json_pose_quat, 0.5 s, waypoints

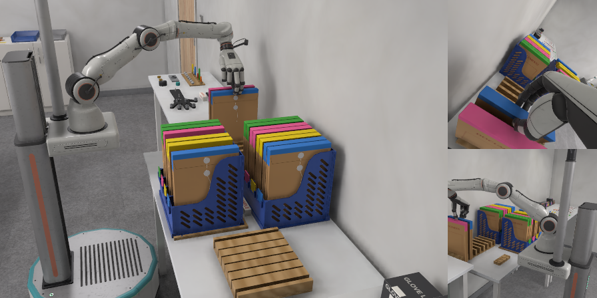R 772 68 330, 1 0 -100, -2 -100 0, 24, tips 21 43 176, 34 88 178, 9 88 178, -14 57 88, -30 57 79. Base. Camera 111 -1868 958, 27 87 -42, 96 -30 0
{"arm": {"position": [0.772, 0.068, 0.330], "rotation": [0.002, 1.000, -0.011, 0.004], "gripper": 0.024, "thumb": [0.021, 0.043, 0.176], "index": [0.034, 0.088, 0.178], "middle": [0.009, 0.088, 0.178], "ring": [-0.014, 0.057, 0.088], "little": [-0.030, 0.057, 0.079]}, "base": [0.000, 0.000, 0.000]}

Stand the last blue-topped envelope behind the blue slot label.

{"arm": {"position": [0.773, 0.068, 0.340], "gripper": 0.010, "thumb": [0.023, 0.063, 0.170], "index": [0.033, 0.080, 0.175], "middle": [0.009, 0.078, 0.174], "ring": [-0.014, 0.059, 0.081], "little": [-0.030, 0.059, 0.074]}}
